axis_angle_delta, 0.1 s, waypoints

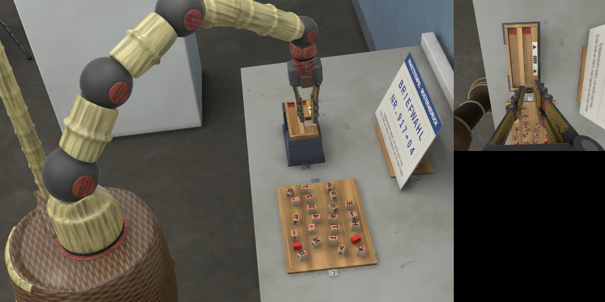R 727 174 156, 0 0 -100, 93 -38 0, 21. Camera 6 -1232 1385, 24 73 -64, 90 -41 -13

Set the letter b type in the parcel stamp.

position: -0.1 0.0 -2.1; rotation: 0.41 0.13 -0.90 0.3; gripper: 1.4
